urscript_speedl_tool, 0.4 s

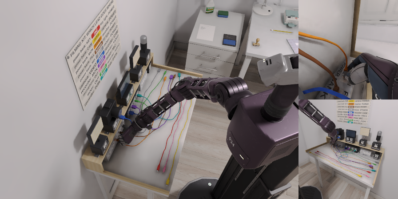R -159 1222 700, -75 63 20, -22 4 -97, 0, tips 18 38 102, 13 55 106, 6 38 53, -9 36 47, -18 35 42. Base. Camera 2048, 0 78 62, 100 0 0

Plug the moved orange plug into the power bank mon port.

speedl(in_tool([0.000, -0.007, 0.001, -0.15, -0.02, -0.19]), a=5)
rq_move(254)
set_thumb([-0.005, -0.007, 0.007])
set_index([-0.002, 0.005, 0.005])
set_middle([0.000, 0.000, 0.000])
set_ring([0.000, 0.000, 0.000])
set_little([0.000, 0.000, 0.000])
set_base([0.000, 0.000, 0.000])
